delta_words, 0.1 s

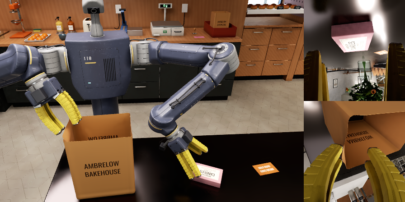R -266 440 614, 48 85 -20, 88 -47 12, 46. L 186 659 664, 65 72 -25, 36 0 93, 110. Camera 1662, 0 49 87, 100 0 0

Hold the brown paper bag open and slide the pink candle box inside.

R left 4 up 31 near 1 tipaway 0 close 1 L right 0
